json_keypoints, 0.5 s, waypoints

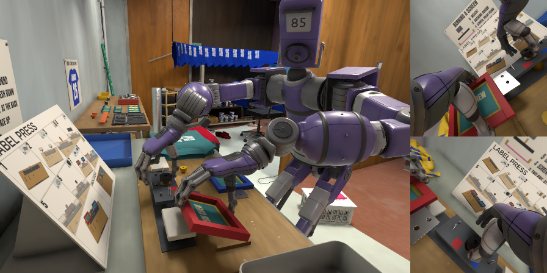R 695 34 96, 0 0 -100, 100 -5 0, 64, tips 15 5 124, 24 84 125, 6 84 125, -10 40 66. L 669 223 105, 39 0 -92, -88 28 -38, 96, tips 16 20 119, 21 -110 121, 4 -109 125, -12 -109 120. Base. Camera 916 589 390, -53 -80 -29, -84 54 3
{"right": {"points": [695.4, 33.9, 215.8, 653.3, 35.8, 95.9, 736.9, 31.7, 95.7], "thumb": [14.9, 5.3, 123.7], "index": [24.1, 84.1, 125.1], "middle": [6.2, 84.0, 125.1], "ring": [-9.9, 40.4, 66.0]}, "left": {"points": [621.6, 223.3, 215.0, 617.4, 239.2, 82.7, 719.8, 206.9, 126.5], "thumb": [16.2, 20.0, 119.1], "index": [21.3, -110.4, 121.3], "middle": [4.2, -109.4, 124.6], "ring": [-12.4, -109.3, 120.4]}, "base": [0.0, 0.0, 0.000]}

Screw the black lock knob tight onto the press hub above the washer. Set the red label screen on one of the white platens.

{"right": {"points": [686.4, 34.4, 215.0, 652.5, 20.4, 95.1, 720.2, 47.3, 94.9], "thumb": [15.1, 6.2, 124.7], "index": [24.1, 74.3, 125.1], "middle": [6.1, 73.8, 125.1], "ring": [-9.9, 40.4, 66.2]}, "left": {"points": [621.8, 223.0, 215.2, 617.6, 239.0, 83.0, 720.1, 206.6, 126.7], "thumb": [12.6, 5.0, 122.1], "index": [21.3, -95.6, 125.3], "middle": [4.4, -94.6, 126.6], "ring": [-12.5, -102.9, 122.0]}, "base": [0.0, 0.1, 0.000]}
